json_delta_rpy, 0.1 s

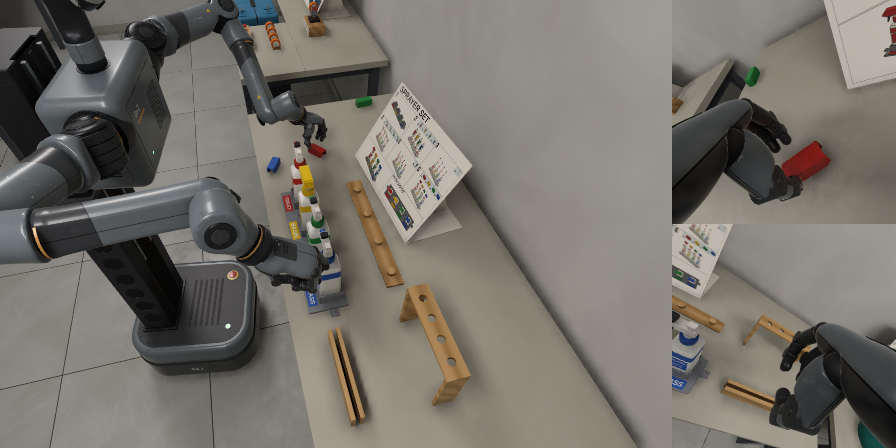R 471 -469 1085, -1 0 -100, 100 -1 -1, 11, tips 17 27 107, 26 65 109, 6 44 74, -13 40 67. L 525 283 811, -1 0 -100, -66 -75 0, 41, tips 16 -18 123, 26 -76 124, 6 -76 124, -13 -40 66. Base. Camera 505 -873 1720, 5 64 -76, 100 -8 0

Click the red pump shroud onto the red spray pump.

{"right": {"grip": 0.12}, "left": {"position": {"x": 0.1, "y": -0.1, "z": -7.6}, "grip": 0.37, "thumb": {"thumb_x": 0.0, "thumb_y": -1.9, "thumb_z": 0.1}, "index": {"index_x": -0.2, "index_y": 1.7, "index_z": 0.0}, "middle": {"middle_x": 0.0, "middle_y": 1.8, "middle_z": 0.0}}}
